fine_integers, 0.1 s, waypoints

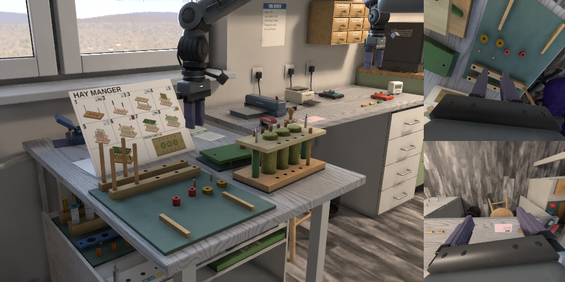R 254 -299 1042, 0 0 -100, 0 100 0, 94. L 316 724 962, 0 0 -100, -15 99 0, 30. Base. Camera -486 1463 1253, 67 -68 -30, -71 -70 0
25379,-29890,104239,2,31410,-8,9400,31627,72437,96192,2433,-31295,-16,2973,0,0,0

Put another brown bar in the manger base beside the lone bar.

25385,-29872,104234,-1,31412,-11,9400,31577,72413,96238,2445,-31287,-11,2973,4909,6868,0
